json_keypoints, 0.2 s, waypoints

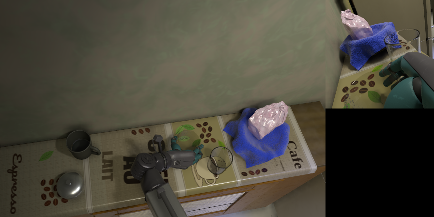R 582 -522 932, 21 -79 -57, -97 -26 1, 79, tips 16 -2 123, 21 97 121, 4 87 123, -13 85 120, -28 87 105. Camera 460 -65 1982, 23 -43 -87, -83 -56 6
{"arm": {"points": [557.2, -426.9, 1000.3, 629.8, -509.4, 931.2, 533.9, -534.8, 931.9], "thumb": [16.1, -2.0, 122.5], "index": [20.9, 97.4, 120.9], "middle": [3.8, 87.0, 123.3], "ring": [-12.9, 85.4, 119.6], "little": [-27.9, 87.3, 104.9]}}

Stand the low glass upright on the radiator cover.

{"arm": {"points": [557.1, -427.2, 1000.6, 623.2, -511.0, 931.2, 540.6, -533.1, 931.9], "thumb": [16.1, 0.0, 122.5], "index": [20.9, 97.6, 120.9], "middle": [3.8, 86.6, 123.4], "little": [-28.0, 87.6, 104.5]}}
